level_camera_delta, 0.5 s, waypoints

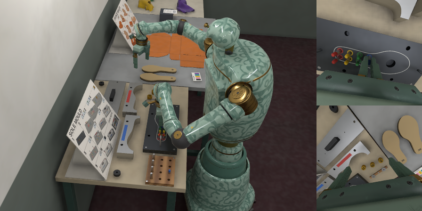R -60 1069 1803, 0 100 0, 53 0 85, 110. L 57 1209 1419, 0 100 -1, 8 1 100, 9. Base. Camera 1262, 2 61 79, 100 -4 0

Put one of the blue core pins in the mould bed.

R500499500500500500500 L500502498501500500491 B500500500
